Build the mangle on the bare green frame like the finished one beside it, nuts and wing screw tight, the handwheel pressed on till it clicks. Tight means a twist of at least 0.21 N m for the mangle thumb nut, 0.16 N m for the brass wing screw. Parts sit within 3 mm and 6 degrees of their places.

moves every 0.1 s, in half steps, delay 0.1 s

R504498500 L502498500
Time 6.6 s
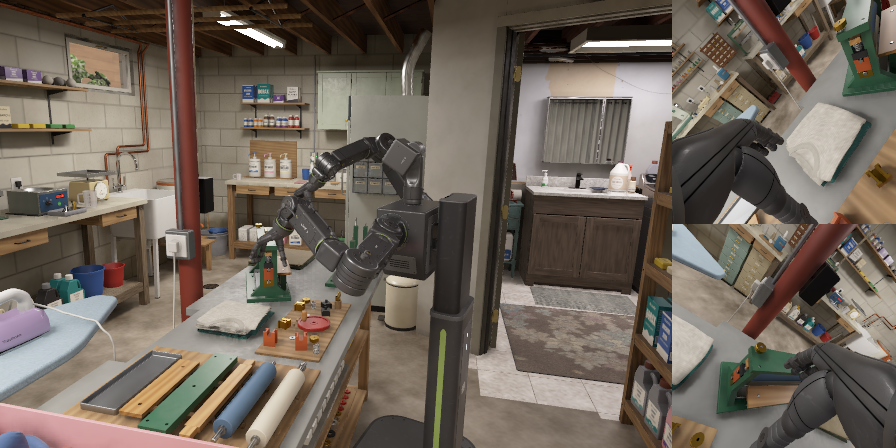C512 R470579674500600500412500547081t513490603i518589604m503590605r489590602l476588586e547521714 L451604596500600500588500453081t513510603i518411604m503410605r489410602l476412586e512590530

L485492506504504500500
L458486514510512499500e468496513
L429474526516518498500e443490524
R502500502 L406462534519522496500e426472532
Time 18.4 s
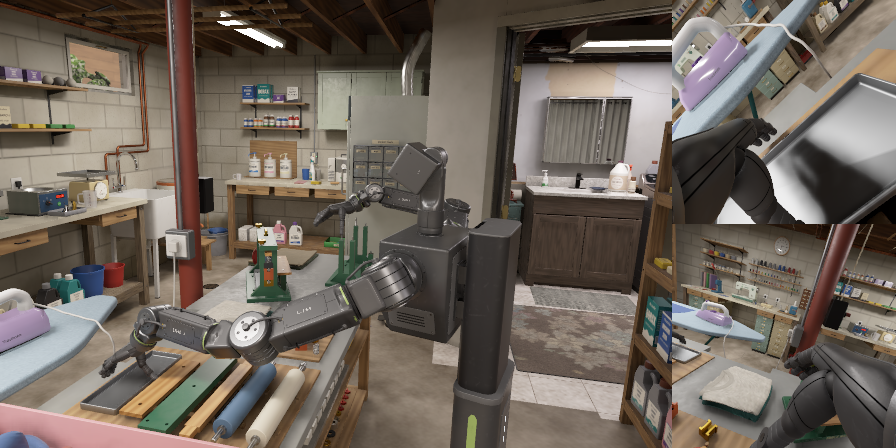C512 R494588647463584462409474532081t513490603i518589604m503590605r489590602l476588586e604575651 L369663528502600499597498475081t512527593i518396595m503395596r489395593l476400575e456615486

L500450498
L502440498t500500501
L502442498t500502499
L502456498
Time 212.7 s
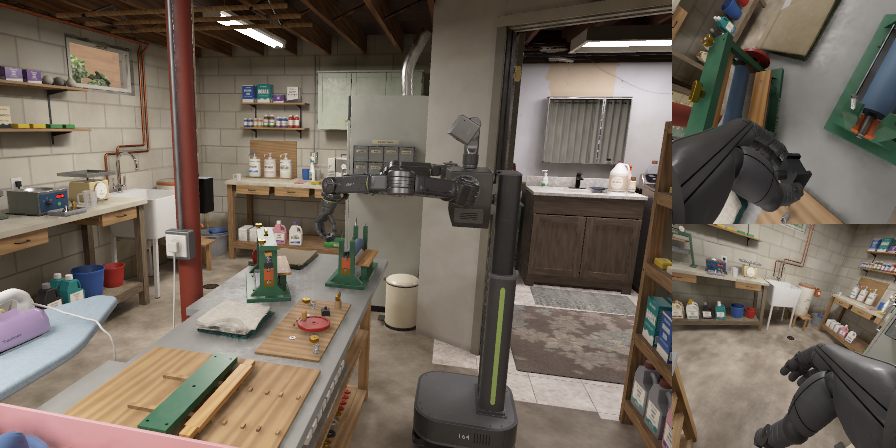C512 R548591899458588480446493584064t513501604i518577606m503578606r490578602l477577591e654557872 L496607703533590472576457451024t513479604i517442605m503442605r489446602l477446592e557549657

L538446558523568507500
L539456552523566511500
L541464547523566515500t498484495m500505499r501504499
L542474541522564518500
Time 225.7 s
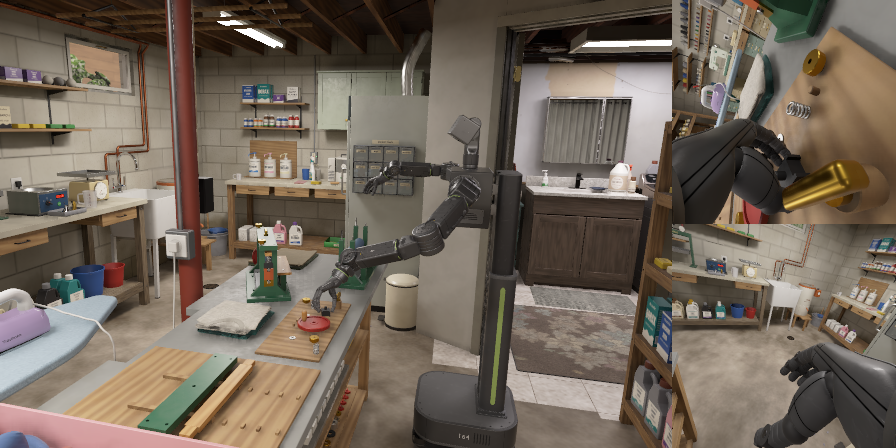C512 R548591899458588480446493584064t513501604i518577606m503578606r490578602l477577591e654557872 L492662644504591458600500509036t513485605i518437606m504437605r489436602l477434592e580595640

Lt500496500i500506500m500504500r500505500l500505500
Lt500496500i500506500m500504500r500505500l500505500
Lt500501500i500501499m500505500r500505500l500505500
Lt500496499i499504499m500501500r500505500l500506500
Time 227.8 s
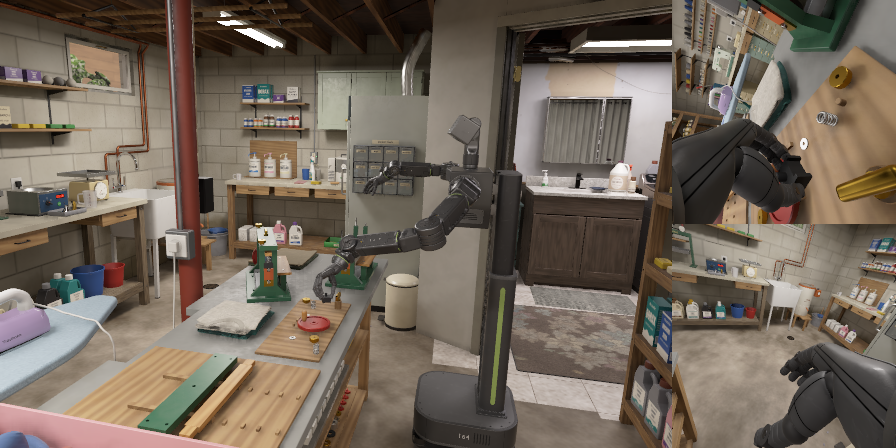C512 R548591898458588480446493584064t513501604i518577606m503578606r490578602l477577591e654557872 L492649645504591458600500509024t514480604i517443606m503443605r490448602l477447592e581589636

L511452543504514502500
L517426570506522505500
L523408589507528507500
L525398603509532509500e506464483
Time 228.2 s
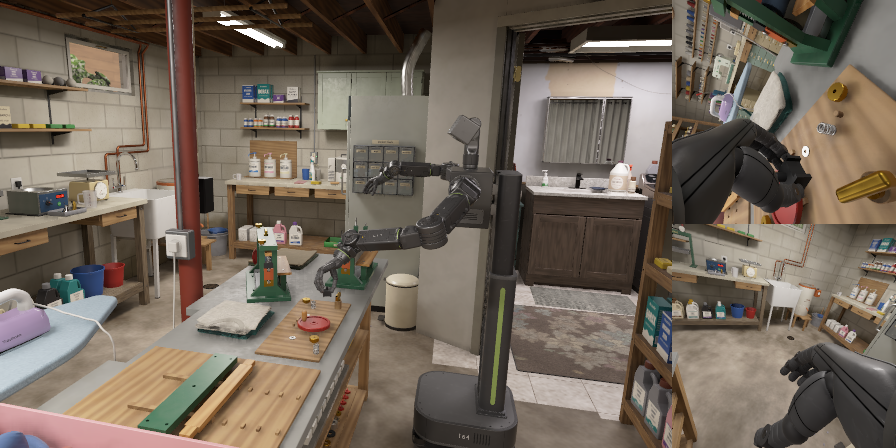C512 R548591898458588480446493584064t513501604i518577606m503578606r490578602l477577591e654557872 L493643650500591459600501503024t513480604i517444606m503443605r489447602l477447592e582587634

L528394612509534509500e504464484
L531398618511538509500
L533400620511538507500
L535404624509540507500
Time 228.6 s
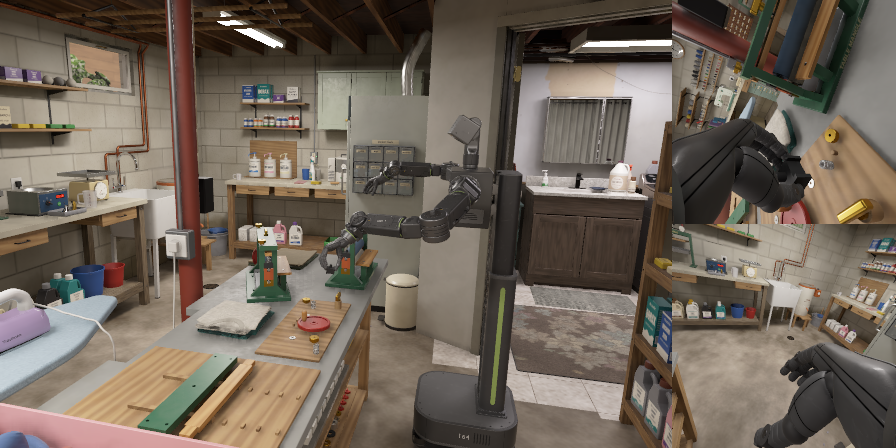C512 R548591899458588480446493584064t513501604i518577606m503578606r490578602l477577591e654557872 L497627668488593464599507485024t513480604i517444606m503443605r489447602l477447592e583581631

L537408627509542507500
L538414629509544507500
L540418631509546507500
L542422633509546507500
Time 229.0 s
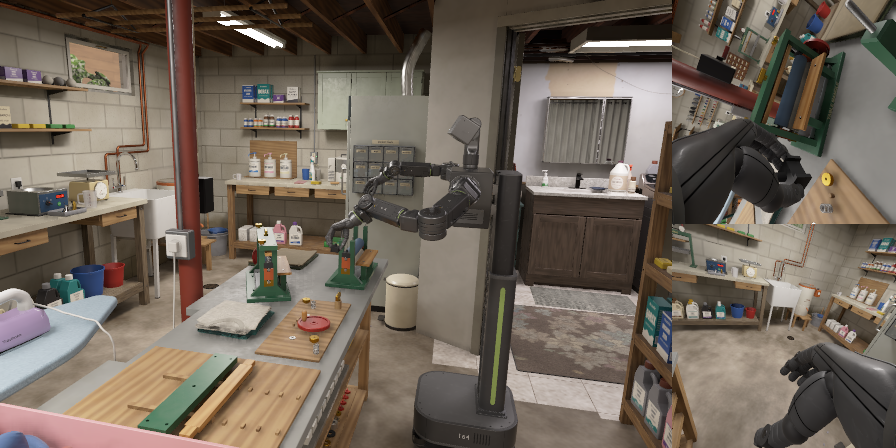C512 R548591899458588480446493584064t513501604i518577606m503578606r490578602l477577591e654557872 L502612688477594473592512464024t513480604i517444606m503443605r489447602l477447592e581580633

L544428635507548507500
L543434637508550505500e448508551
L545440642506550505500e442494554
L547446642504552504500e439490560
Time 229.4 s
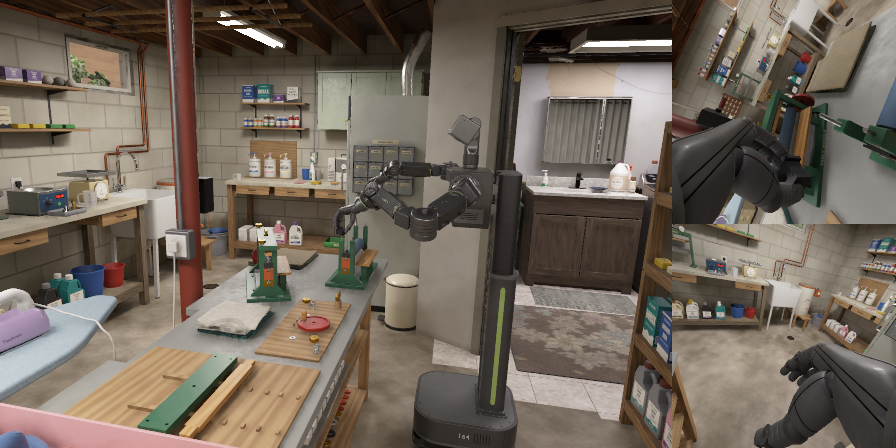C512 R548591899458588480446493584064t513501604i518577606m503578606r490578602l477577591e654557872 L508601710468593484579517441024t513480604i517444606m503443605r489447602l477447592e574582639

L549452644504554504500e436480568
L551460646502556502500e438482570
L551466646500558502500e436482586
L550476648496558502500
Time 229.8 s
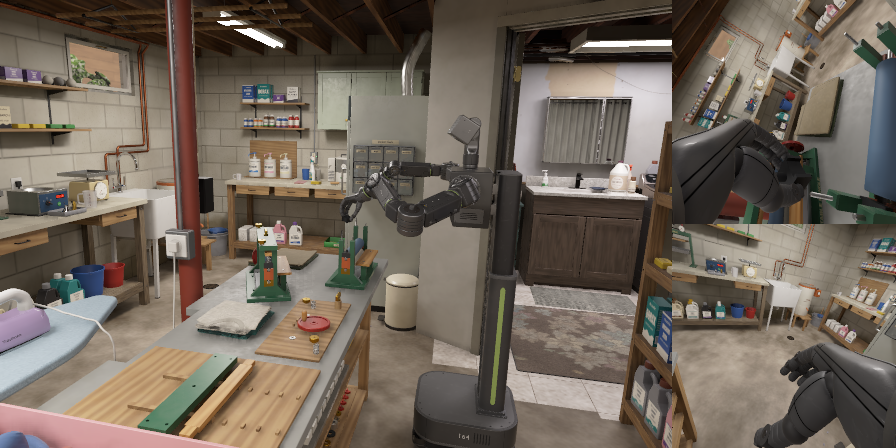C512 R548591899458588480446493584064t513501604i518577606m503578606r490578602l477577591e654557872 L515593734463593495559519421024t513480604i517444606m503443605r489447602l477447592e564579649

L550484648494560503500
L550494650492562503500
L550504650490564503500
L550516650487564505500
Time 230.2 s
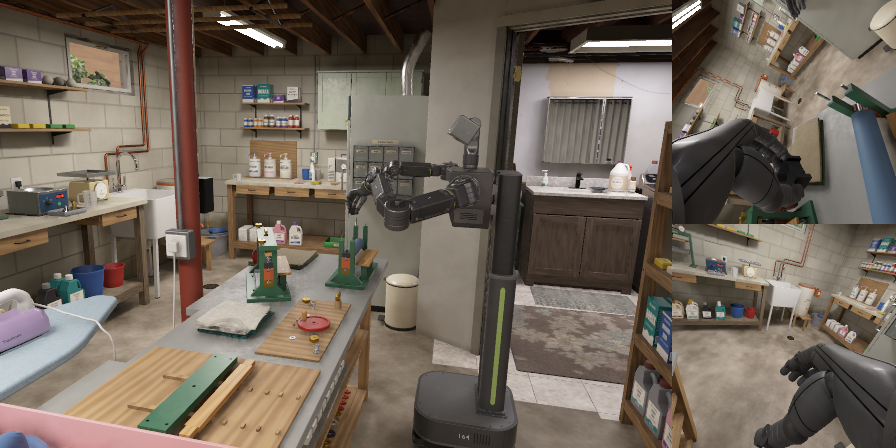C512 R548591899458588480446493584064t513501604i518577606m503578606r490578602l477577591e654557872 L523590758462592504530516406024t513480604i517444606m503443605r489447602l477447592e555578665

L547526646485564506500
L541538637483562506500
L535546626483558508500
L527548604485548508500
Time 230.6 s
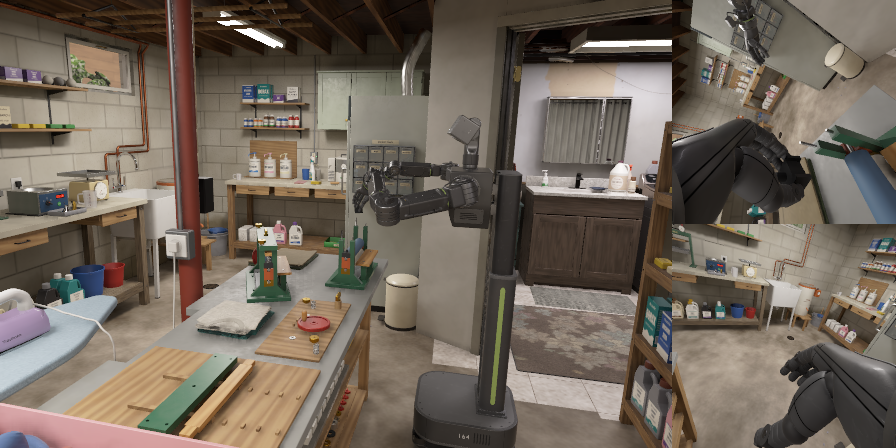C512 R548591899458588480446493584064t513501604i518577606m503578606r490578602l477577591e654557872 L530594783462592509495508400024t513480604i517444606m503443605r489447602l477447592e550578685

L520542579489538507500
L513528548493524505500
L508516523
hold
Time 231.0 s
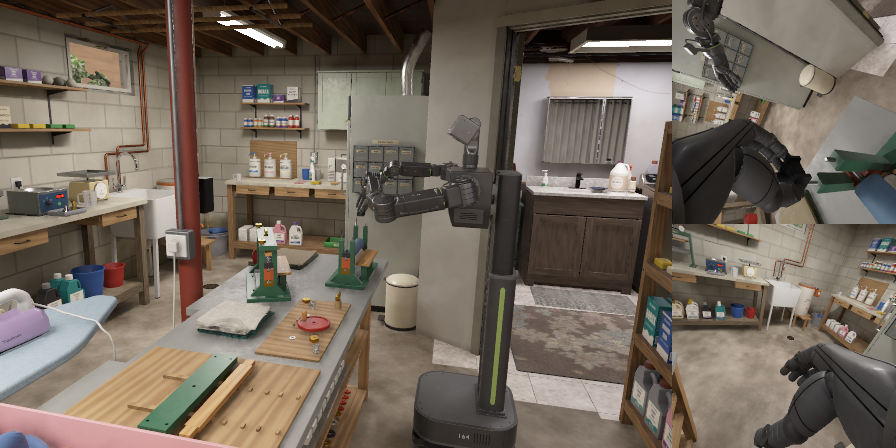C512 R548591899458588480446493584064t513501604i518577606m503578606r490578602l477577591e654557872 L533600796461592511473500404024t513480604i517444606m503443605r489447602l477447592e549579699

hold
hold
Lt499482495m500504498r500504498
L502504496
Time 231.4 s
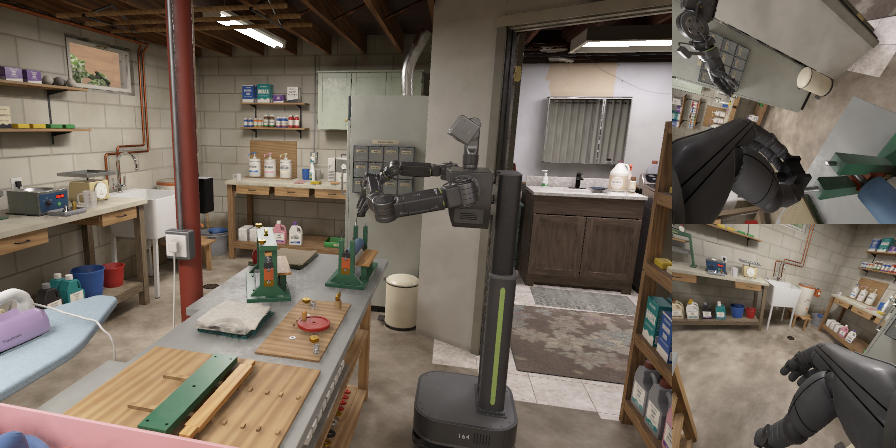C512 R548591899458588480446493584064t513501604i518577606m503578606r490578602l477577591e654557872 L534602798461591512470499405024t513480604i517444606m503443605r489447602l477447592e550579700

L503516494500496498500
L503530494
L503542494
L502546496e505518492
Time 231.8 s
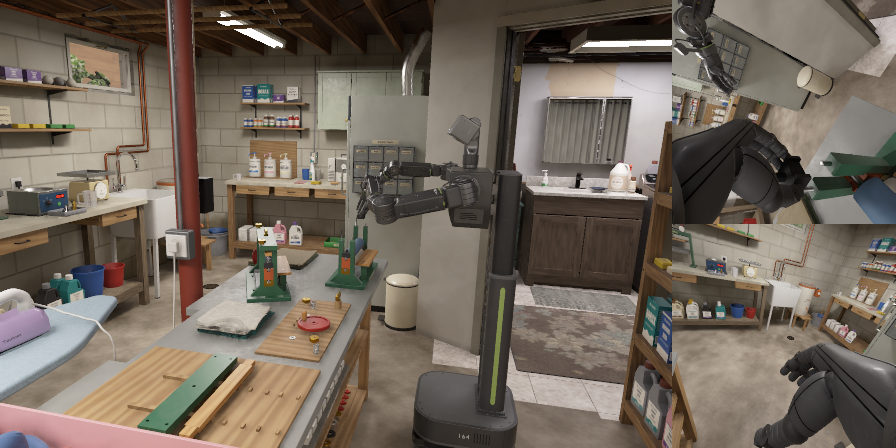C512 R548591899458588480446493584064t513501604i518577606m503578606r490578602l477577591e654557872 L534605798461592511471499404024t512480604i517444606m503443605r489447602l477447592e550580700

L500544496
L500540498
L502536496
L502530496
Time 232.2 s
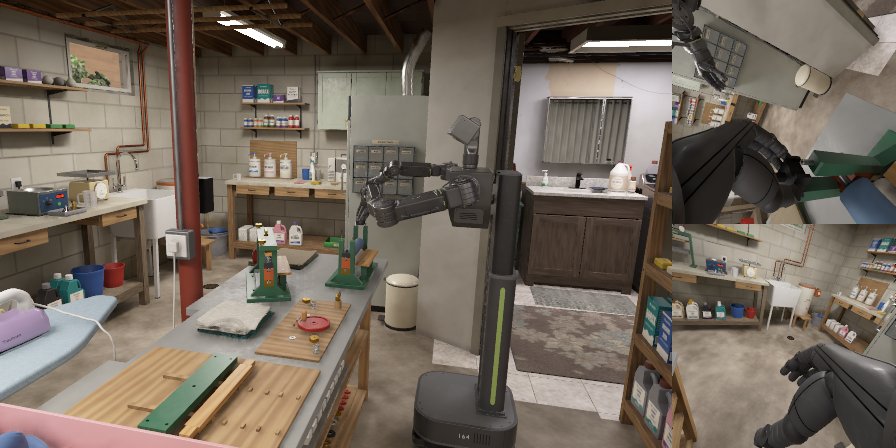C512 R548591899458588480446493584064t513501604i518577606m503578606r490578602l477577591e654557872 L534612798461592511471499404024t512480604i517444606m503443605r489447602l477447592e551583699

L502528496
L502522498
hold
hold
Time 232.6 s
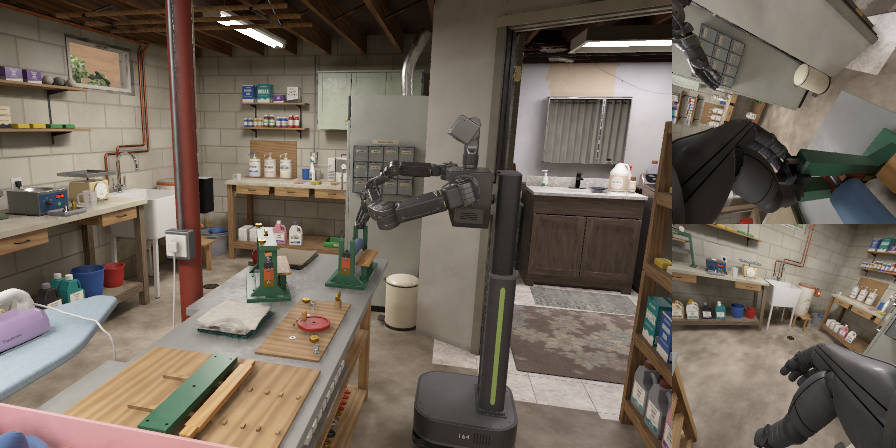C512 R548591899458588480446493584064t513501604i518577606m503578606r490578602l477577591e654557872 L534616798461592511472499404024t512480604i517444606m503443605r489447602l477447592e551586698

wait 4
L500498496
L501498494
hold
hold
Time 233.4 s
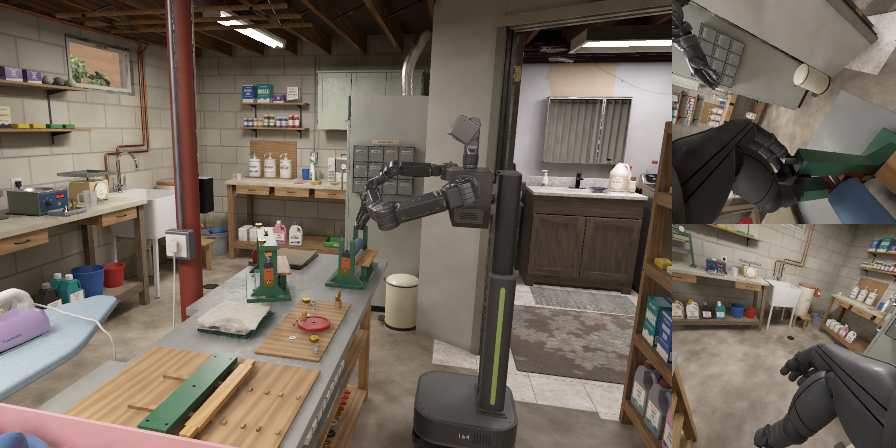C512 R548591899458588480446493584064t513501604i518577606m503578606r490578602l477577591e654557872 L534617798461592511471499404024t512480604i517444606m503443605r489447602l477447592e551586698

hold
L504502496506500515500
L506508497511500531500
L509512495513500544500
L509512495513500548500
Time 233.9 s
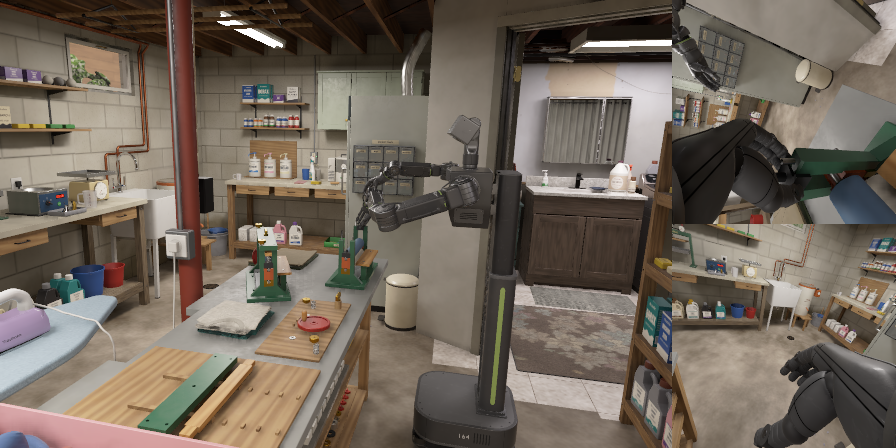C512 R548591899458588480446493584064t513501604i518577606m503578606r490578602l477577591e654557872 L534618798453587514472500404024t512480604i517444606m503443605r489447602l477447592e552587697

L508512497515500548500i500512497r501502500
L508516497515500548500
L506516497515500548500
L506518497513500550500r500501500
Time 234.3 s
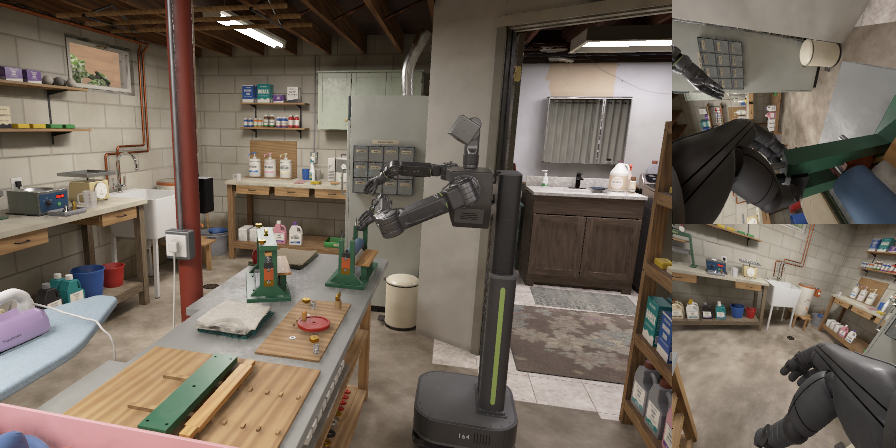C512 R548591899458588480446493584064t513501604i518577606m503578606r490578602l477577591e654557872 L534619798432570520472500404024t511480604i518443606m503442605r490449602l477447592e554593693

L506518497513500550500
L506520499513500548500
L504534498510502537500
L504546498507502525500t503483496r500501500
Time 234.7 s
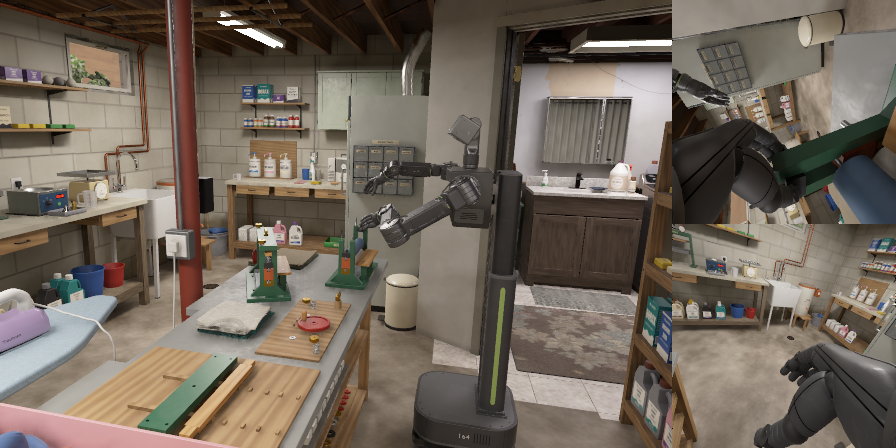C512 R548591899458588480446493584064t513501604i518577606m503578606r490578602l477577591e654557872 L535621798416548524472500404024t510480604i518443606m503442605r490450602l477447592e558601691

L502550498
L502546498501500506500
L502530498
hold
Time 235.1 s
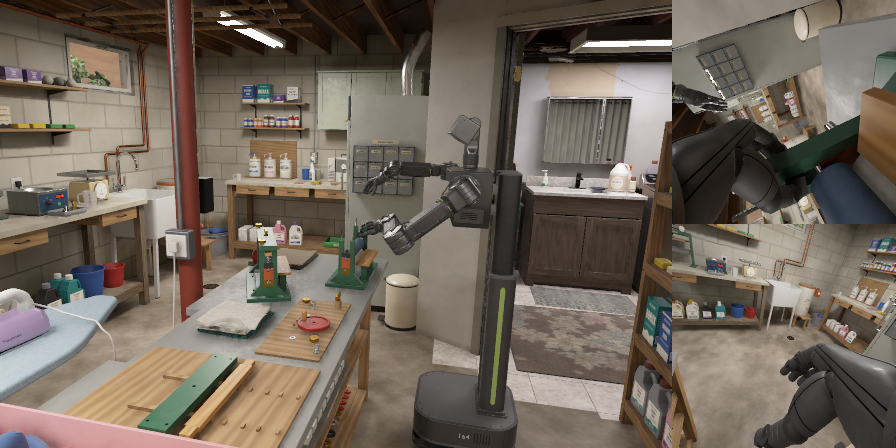C512 R548591899458588480446493584064t513501604i518577606m503578606r490578602l477577591e654557872 L535628798412541526472500404024t511480604i518444606m503443605r490451602l477447592e563608690

hold
hold
Lt504482495r500499500
hold
L500498498
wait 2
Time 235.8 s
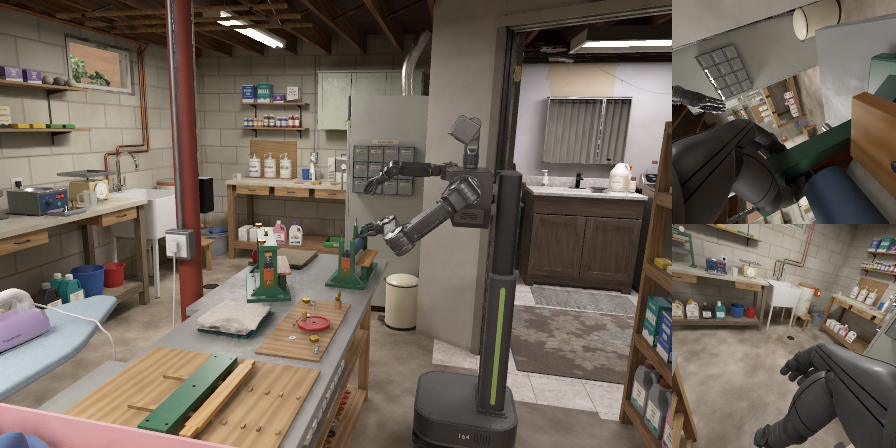C512 R548591899458588480446493584064t513501604i518577606m503578606r490578602l477577591e654557872 L535629798412541526472500404024t511480604i518444606m503443605r490451602l477447592e564609690

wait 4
Lt504482495m500504499r500501500
Lt503487497i500508497m500503499
Lt501496500i500502500m500501500r500501500
Lt500501500i500499500m500499500r500499500l500499500
Lt500501500i500499500m500498500r500497500l500498500
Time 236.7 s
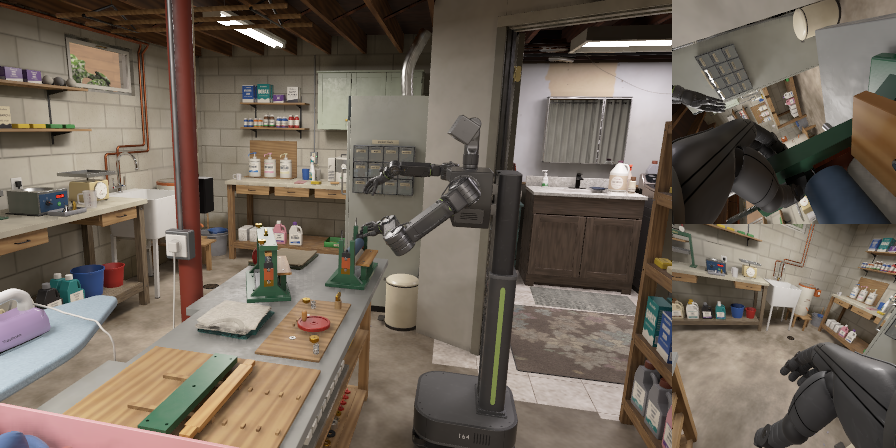C512 R548591899458588480446493584064t513501604i518577606m503578606r490578602l477577591e654557872 L535629798412541526472500404026t512481605i518443606m503443605r490451602l477447592e564609690

Lt500502500i500498500m500497500r500496500l500497500
Lt500502500i500498500m500497500r500496500l500497500
Lt500505499i500493499m500494500r500491500l500492500
Li499493499r500489500l500489500
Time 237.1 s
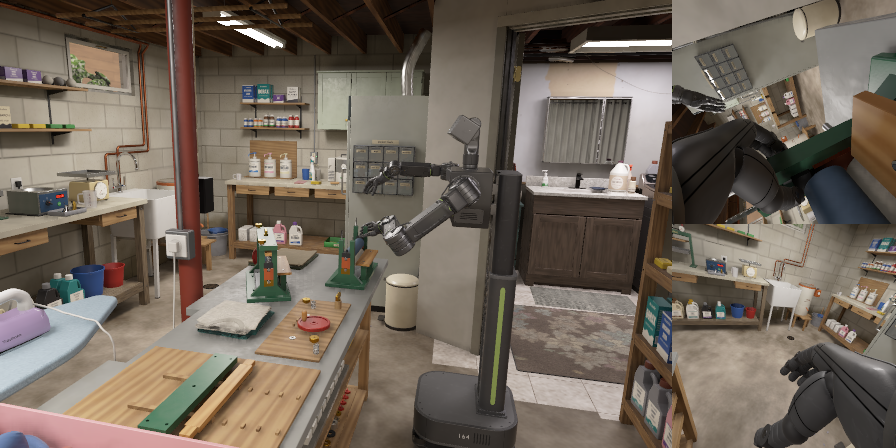C512 R548591899458588480446493584064t513501604i518577606m503578606r490578602l477577591e654557872 L535629798412541526472500404031t512483605i518441606m503439605r490447602l477444592e564609690

Lt501502500i499495500r500490500
Li499499500
hold
hold
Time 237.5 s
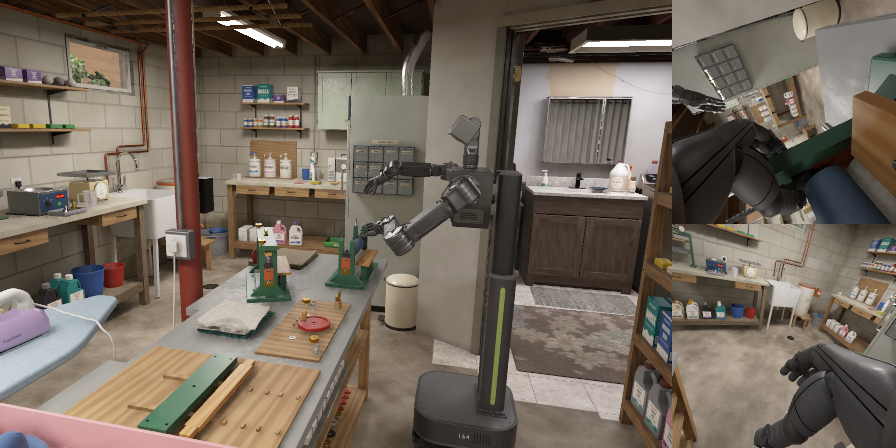C512 R548591899458588480446493584064t513501604i518577606m503578606r490578602l477577591e654557872 L535629798412541526472500404039t512486604i517435605m503435605r490436602l477434592e564609690

hold
L502486498
L502472498
L500452498
L500436498
L500422498
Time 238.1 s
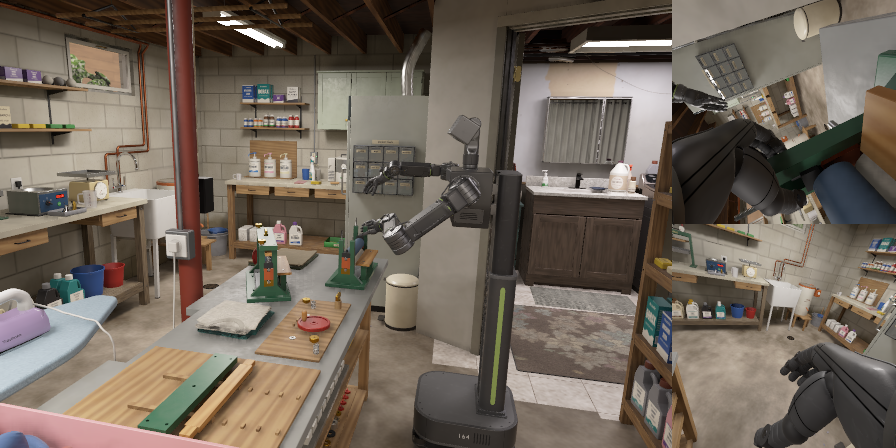C512 R548591899458588480446493584064t513501604i518577606m503578606r490578602l477577591e654557872 L535626798412541526472500404038t512486605i517435605m503435605r490435602l477434592e563608690

L502418498
L502438496
L502464496
hold
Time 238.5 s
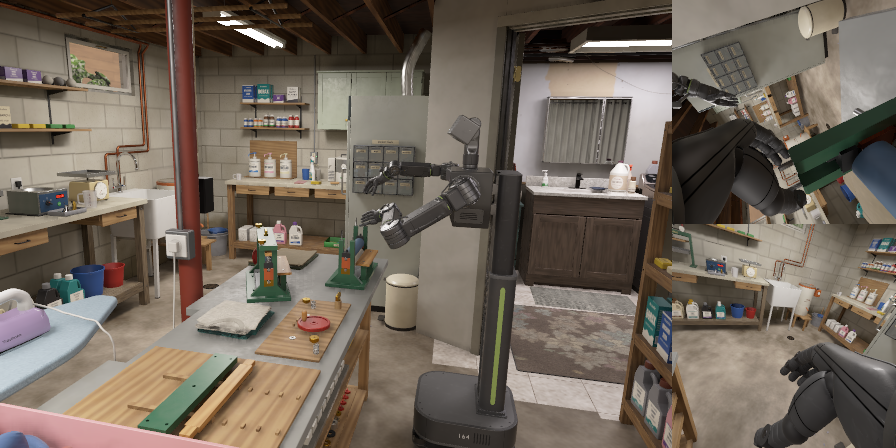C512 R548591899458588480446493584064t513501604i518577606m503578606r490578602l477577591e654557872 L535614798412541526472500404038t512486605i517435605m503435605r490435602l477434592e559602691

L502494498
hold
hold
hold
hold
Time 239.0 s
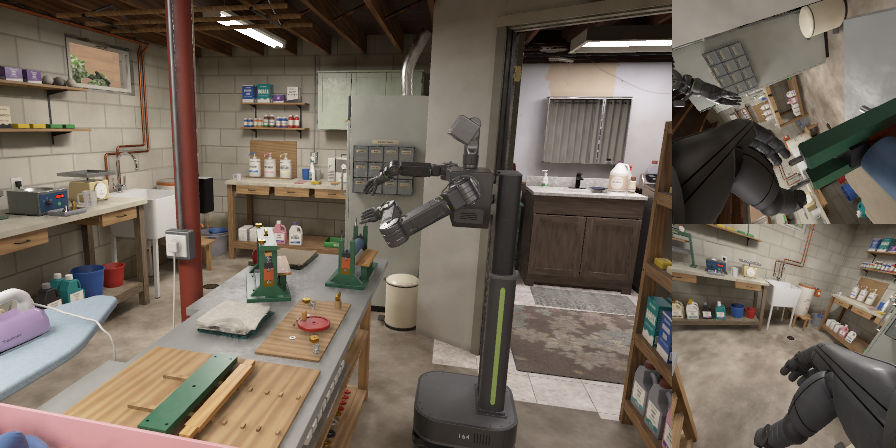C512 R548591899458588480446493584064t513501604i518577606m503578606r490578602l477577591e654557872 L535612798412541526472500404038t512486605i517435605m503435605r490435602l477434592e558601691

Lt500502501i501496501m501499501
Lt500510501i501488501m501492501r500511496l501504500
Lt500518500i502482500m501484501r501527480l503520493
Lt500520498i502483499m502479500r502529464l505533476
Lt500515498i502487498m502483499r502518462l504527464
Lr501505478l502513469
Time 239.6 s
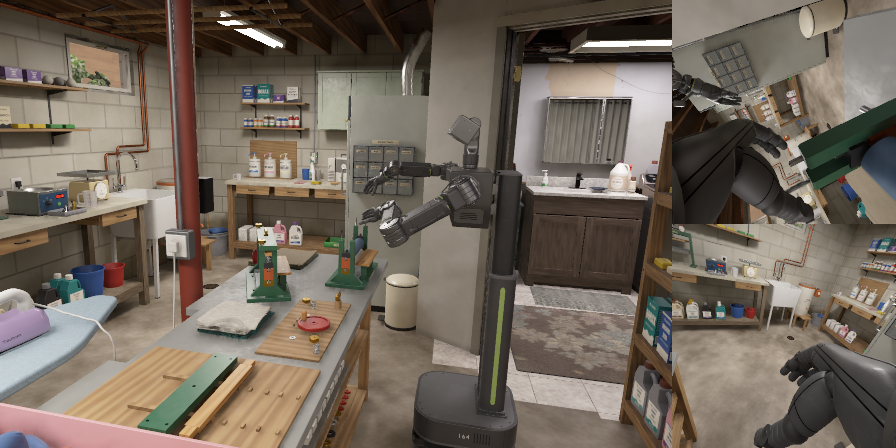C512 R548591899458588480446493584064t513501604i518577606m503578606r490578602l477577591e654557872 L535612798412541526472500404071t512502605i519417606m504420606r491462582l480455584e558601691

Lr500501492l500502482
Lm500499500r500500498
L501494494t500494501i500503501m500503500r500499496l500499496
L503468486504494496500t500488501i500508501m500509500r500499496
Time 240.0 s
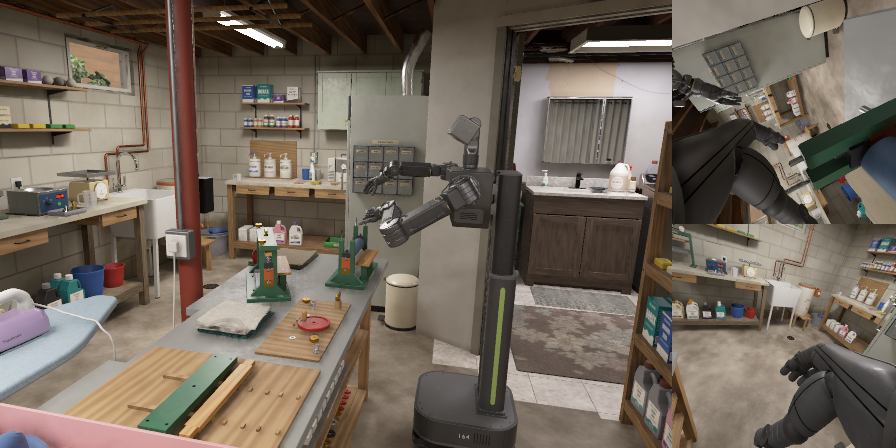C512 R548591899458588480446493584064t513501604i518577606m503578606r490578602l477577591e654557872 L535612798412541526472500404081t512510603i520411604m506411605r492467559l482468552e558601691

L505438472509486491500t500485501i500512501m500512500
L504408448514476485500t500488500i500511500m500512500
L498392425516468482500t500489500i500510500m500512500e484468476
L489396400516462480500t500487500i500510500m500512500
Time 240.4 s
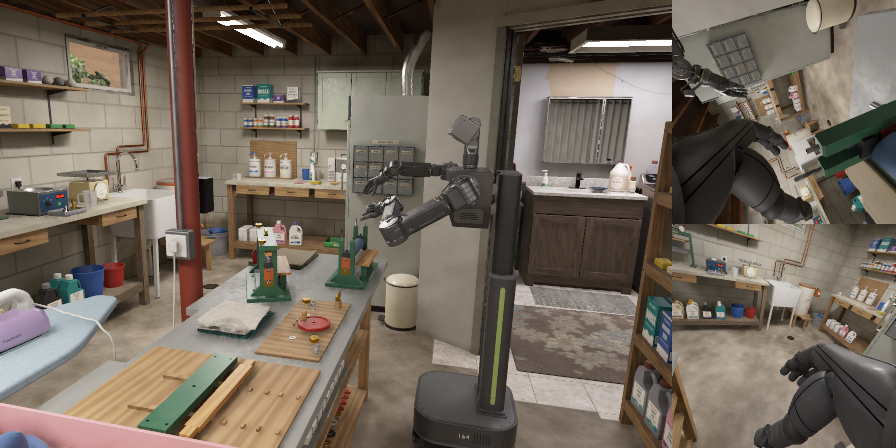C512 R548591899458588480446493584064t513501604i518577606m503578606r490578602l477577591e654557872 L535605795413543522478504403060t512495605i520423606m506422605r492466556l482467550e557599690

L477408381516458480500t500492500i500511500m500512500
L464430365514456479500t500495500i500511500m500512500
L455452356514454479500t500496500i500505500m500505500
L449476354512454479500i500505500m500504500e511466399
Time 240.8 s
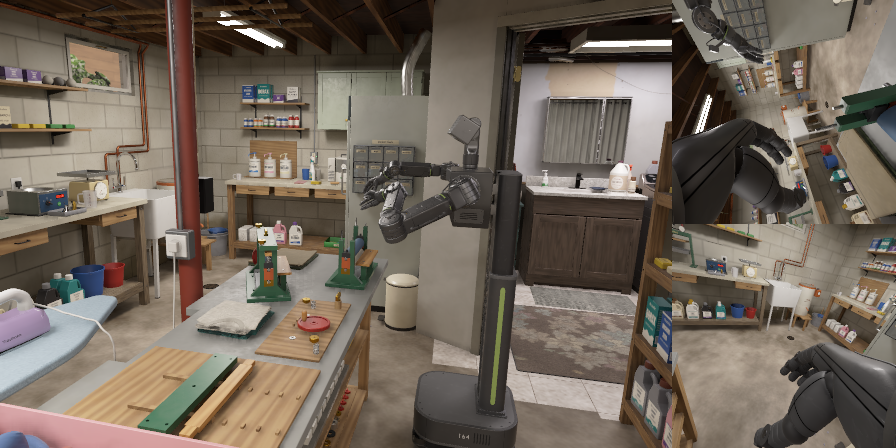C512 R548591899458588480446493584064t513501604i518577606m503578606r490578602l477577591e654557872 L532590777415552508500515401035t512485605i520436606m506437605r492466555l482467550e556595682

L446494351512456479500t500496500e517446383
L442508351510456481500t500497499i500504499m500503499e525442380
L440520353508456481500t501491498i499506499m500505499r500500498l501500499e537454385
L437532354508458483500t500499500i499500500m499500500r500501500l501500500
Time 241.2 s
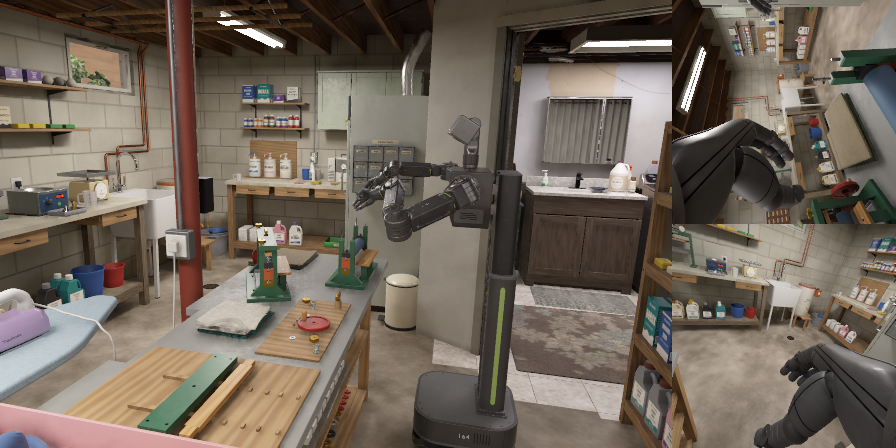C512 R548591899458588480446493584064t513501604i518577606m503578606r490578602l477577591e654557872 L524588756421561494522519405028t512481605i520441606m506441605r492466555l482467550e558588664

L437540358506460483500t500502501m500499501r500500501
L439550361506460483500i500497500r500500501l500500501
L438556363506460485500t500502500
L440562367506460485500
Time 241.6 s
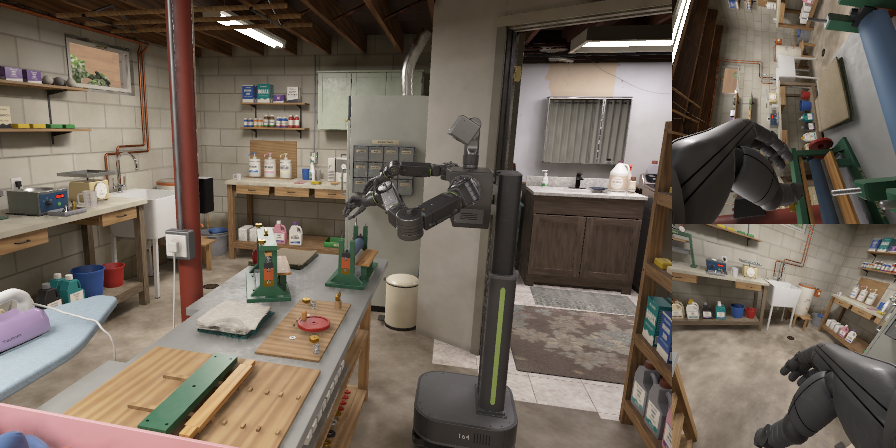C512 R548591899458588480446493584064t513501604i518577606m503578606r490578602l477577591e654557872 L513594730432570478548520415025t513479605i519442605m505442605r492466556l482467550e567584648

L442568369504462484500
L442574371504462484500
L443578373503462486500
L443582375502462486500
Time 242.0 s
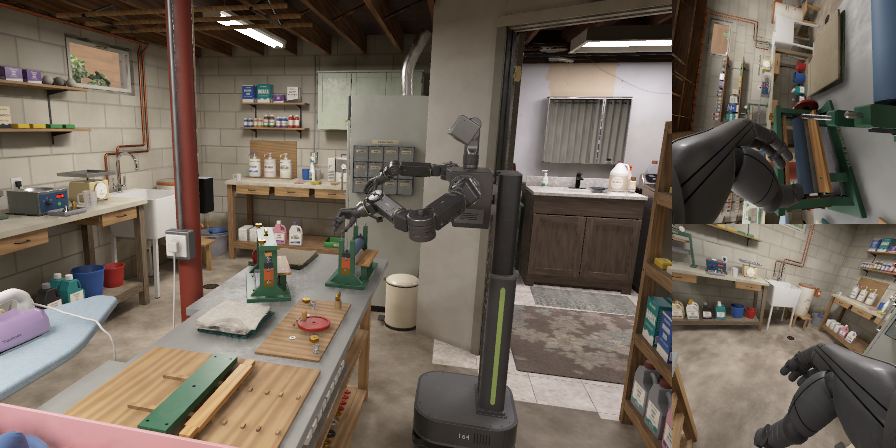C512 R548591899458588480446493584064t513501604i518577606m503578606r490578602l477577591e654557872 L503605709445577467567517428026t513480604i519441605m505442606r492466556l482467550e575583639

L445586377502462486500
L446590382502464486500
L446594384503464486500
L448598386502464486500
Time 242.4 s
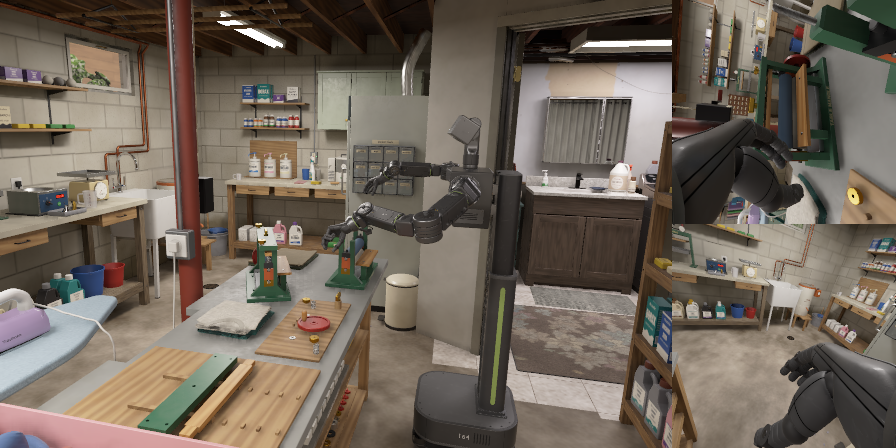C512 R548591899458588480446493584064t513501604i518577606m503578606r490578602l477577591e654557872 L494619689460581458582511444026t513480604i519441605m505442606r492466556l482467550e579584636

L450600388502464486500
L453598394502466486500
L458594405501468488500
L466580422501474490500
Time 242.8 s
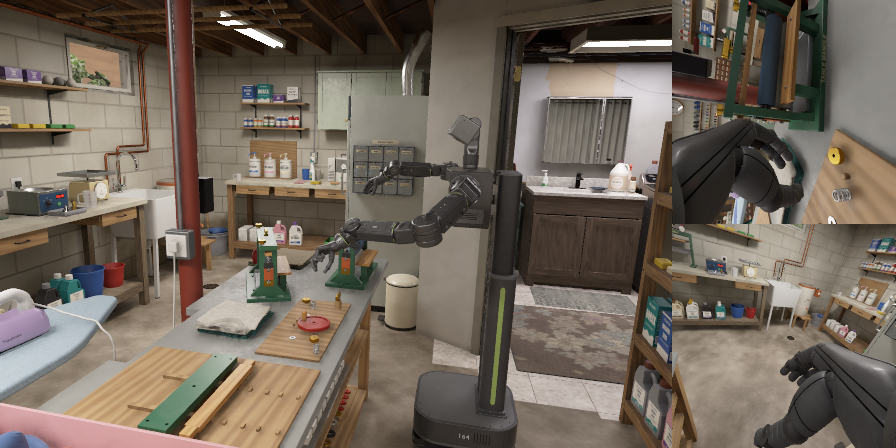C512 R548591899458588480446493584064t513501604i518577606m503578606r490578602l477577591e654557872 L486635670476584452592505461026t513480604i519441605m505442606r492466556l482467550e578588638

L474564441501478492500
L486540464
L494520483
hold
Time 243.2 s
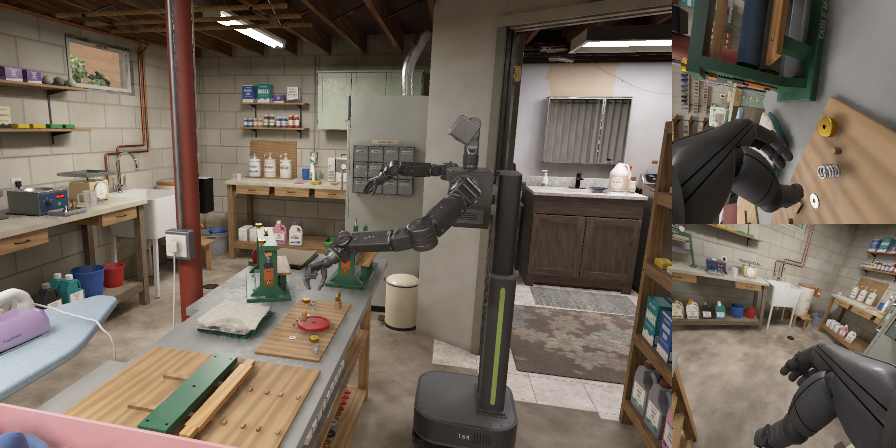C512 R548591898458588480446493584064t513501604i518577606m503578606r490578602l477577591e654557872 L481647659487586450597500474026t513480604i519441605m505442606r492466556l482467550e576592642

hold
hold
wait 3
L500500502
hold
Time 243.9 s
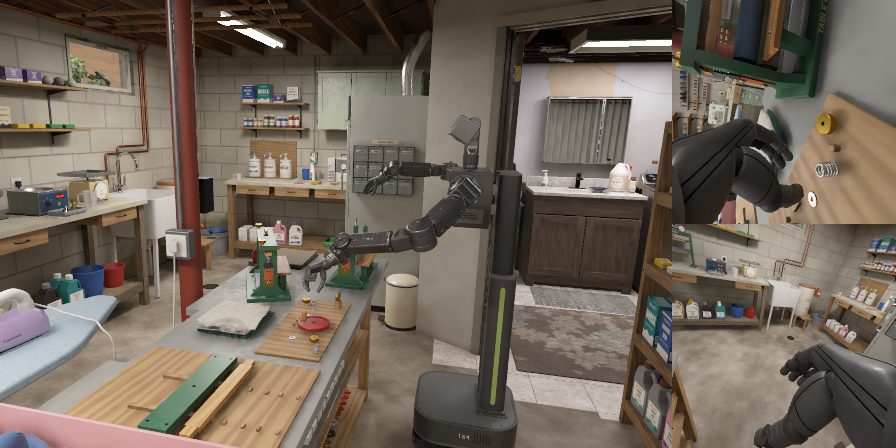C512 R548591899458588480446493584064t513501604i518577606m503578606r490578602l477577591e654557872 L481648659487586450597500475026t513480604i519441605m505442606r492466556l482467550e575592643

hold
hold
hold
L502518498
L504538498
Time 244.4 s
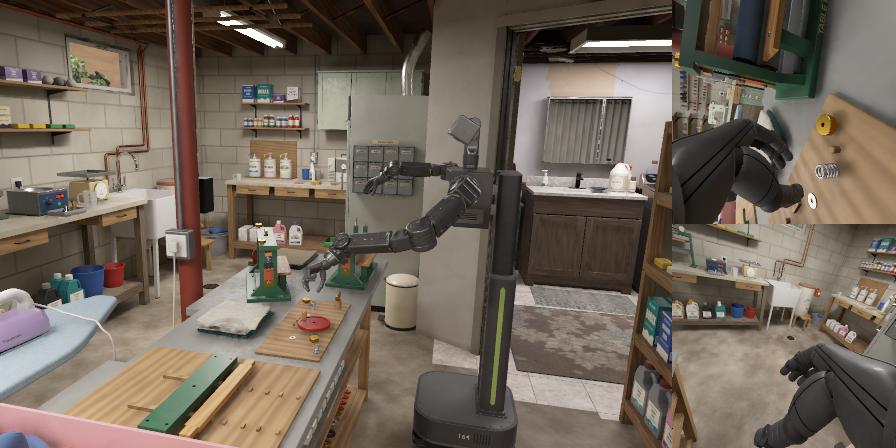C512 R548591899458588480446493584064t513501604i518577606m503578606r490578602l477577591e654557872 L481648659487586450597500475026t513480604i519441605m505442606r492466556l482467550e575592643

L504554498
L502558498
L502552496
L502540498
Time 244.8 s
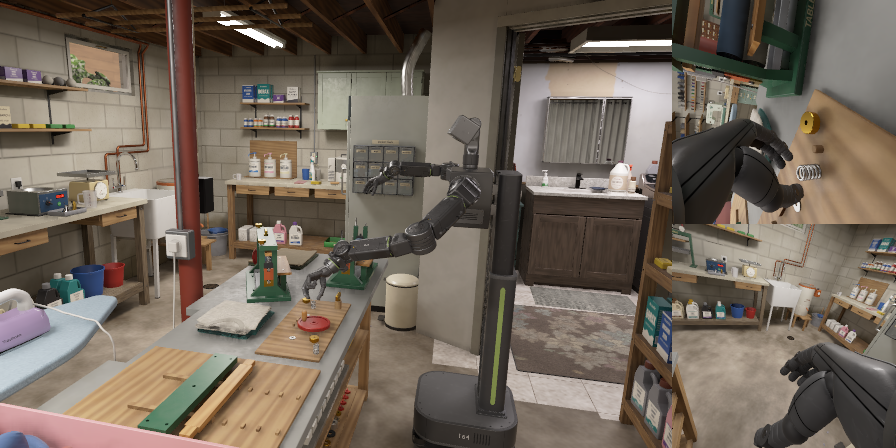C512 R548591899458588480446493584064t513501604i518577606m503578606r490578602l477577591e654557872 L481657659487586450597500475026t513480604i519441605m505442606r492466556l482467550e575595645

L502522498
hold
hold
L502500498
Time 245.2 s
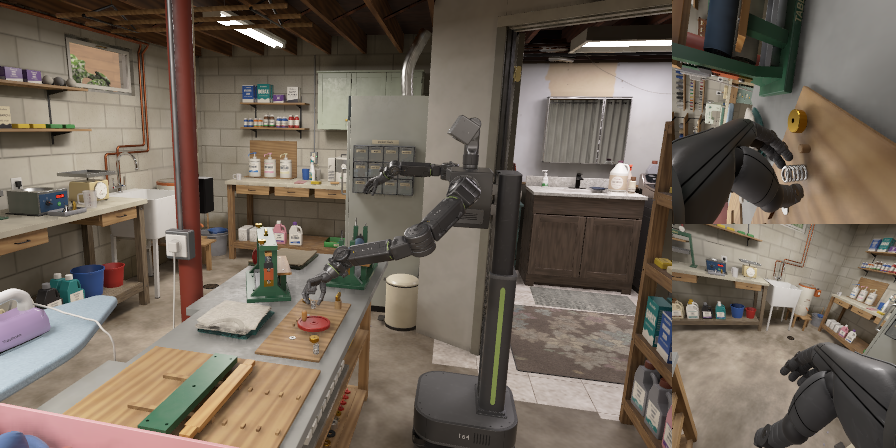C512 R548591899458588480446493584064t513501604i518577606m503578606r490578602l477577591e654557872 L481661659487586450597500475026t513480604i519441605m505442606r492466556l482467550e575598647

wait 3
Lt500497500i500502500m500504499
Lt500495500i500504500m500506499
Lm500505500
Lt500496500i500504500m500504500
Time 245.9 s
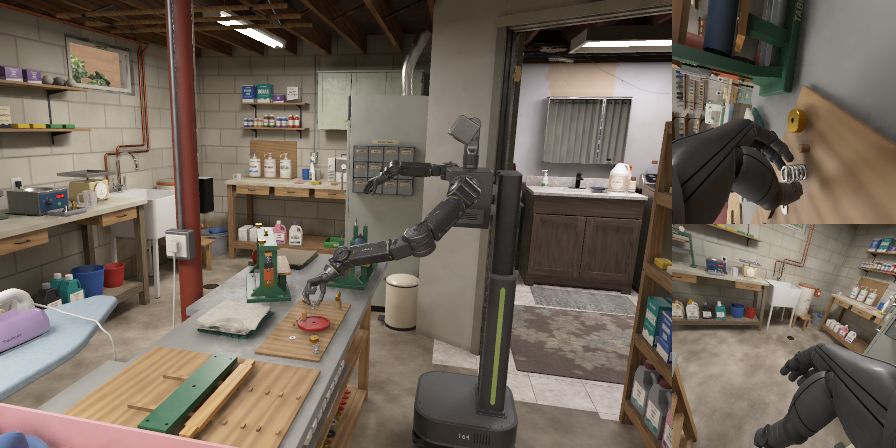C512 R548591899458588480446493584064t513501604i518577606m503578606r490578602l477577591e654557872 L481661659487586450597500475019t513477604i519444605m505446605r492466556l482467550e575598647

Lt500497500i500504500m500504500
Lt500496500i500504500m500505500
Lt500496500i500504500m500505500
Lt500501500m500499500
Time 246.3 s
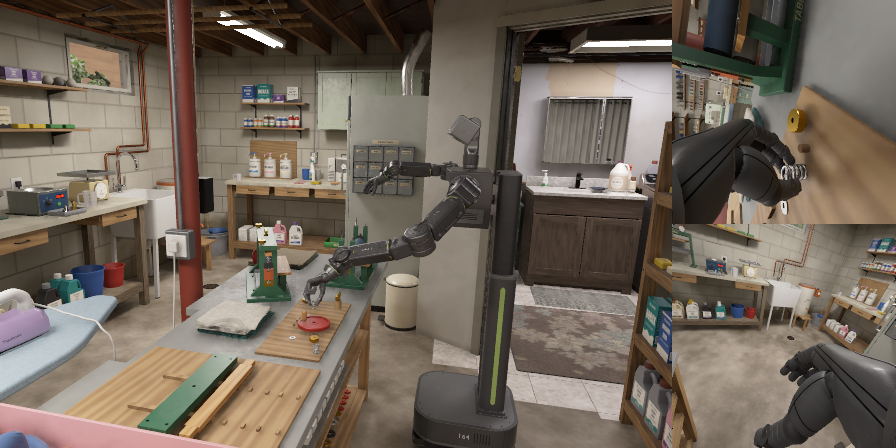C512 R548591899458588480446493584064t513501604i518577606m503578606r490578602l477577591e654557872 L481661659487586450597500475013t513474605i520447605m506449605r492466556l482467550e575598647

Lt500495499i500501500m500502499r500500499
Lt501490497i500502499m499504498r500500498l500500498
Lt501488496i500503498r500500497
L502490500t501488496i499505498m499506497l501500498
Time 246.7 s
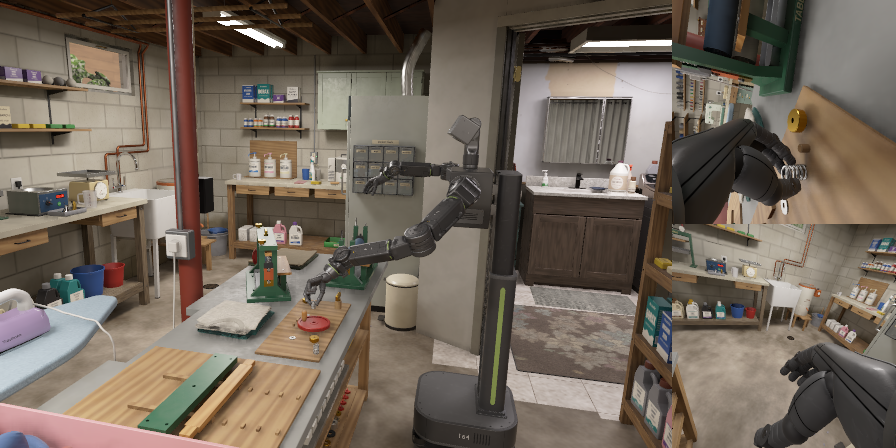C512 R548591899458588480446493584064t513501604i518577606m503578606r490578602l477577591e654557872 L481661659487586450597500475011t513473604i520448605m505450605r492466554l482467549e575598647

L502478500t501490497i499506498r500500498l501500498
L502462498r500500498
L502450498i499507498m500505498r500500498l500500498e498474484
L502442500
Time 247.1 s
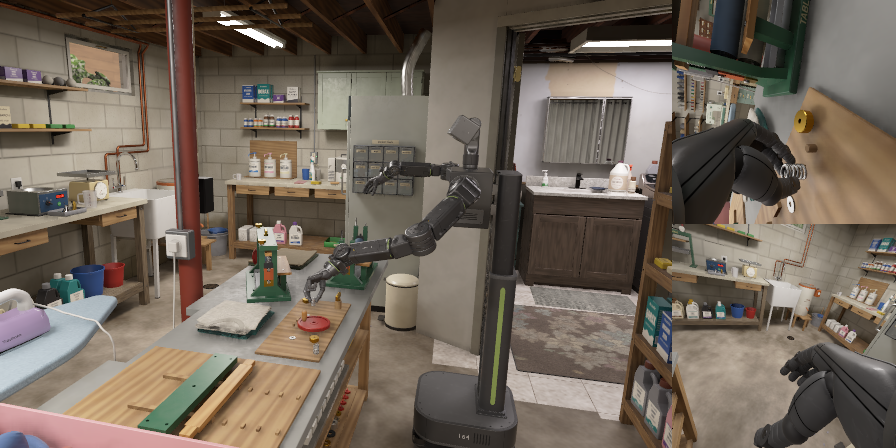C512 R548591899458588480446493584064t513501604i518577606m503578606r490578602l477577591e654557872 L481657659487586450597500475010t513472604i520448605m505451605r492466552l483467547e575597646

L500440498r500500498l500500498
L502458500
L502474498
L502490500r500499498l500499498
